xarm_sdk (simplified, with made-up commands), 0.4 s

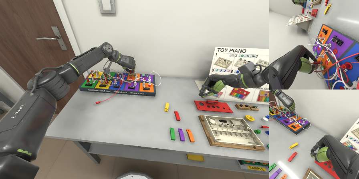R 468 -273 134, -9 36 -93, 97 23 0, 0, tips 14 41 123, 18 52 126, 6 44 68, -10 41 60, -22 41 55. L 695 91 96, 54 -7 -84, 9 100 -3, 0, tips 15 -36 124, 17 -56 125, 6 -45 63, -10 -43 56, -22 -42 51. Base. Head 6 42. Camera 106 7 465, 74 8 -67, 10 -100 0
right.set_servo_cartesian([468.0, -272.8, 133.8, -179.8, -21.5, 103.1])
right.set_gripper_position(0)
right.move_thumb(14.2, 40.7, 123.3)
right.move_index(18.0, 51.8, 125.7)
right.move_middle(6.2, 43.8, 67.9)
right.move_ring(-10.1, 41.3, 60.2)
right.move_little(-21.8, 40.7, 54.6)
left.set_servo_cartesian([694.6, 91.2, 95.8, -177.8, 32.8, 176.2])
left.set_gripper_position(0)
left.move_thumb(15.1, -35.5, 124.4)
left.move_index(17.3, -55.7, 125.5)
left.move_middle(6.4, -44.9, 63.1)
left.move_ring(-9.8, -42.6, 56.0)
left.move_little(-22.1, -42.2, 50.7)
base.move(0.0, 0.0, 0.0)
head.move(5.7, 42.0)

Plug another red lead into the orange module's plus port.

right.set_servo_cartesian([468.0, -272.8, 134.0, -179.7, -21.5, 103.1])
right.move_thumb(15.0, 43.9, 122.0)
right.move_index(17.6, 48.8, 124.8)
right.move_middle(6.2, 43.7, 67.2)
right.move_ring(-10.2, 41.3, 60.2)
right.move_little(-21.4, 40.7, 54.7)
left.set_servo_cartesian([695.2, 92.2, 84.2, -177.9, 33.3, 176.2])
left.move_thumb(17.1, -43.0, 121.9)
left.move_index(17.1, -48.2, 123.0)
left.move_middle(6.2, -44.8, 63.2)
left.move_ring(-9.9, -42.7, 55.9)
left.move_little(-21.9, -41.8, 51.0)
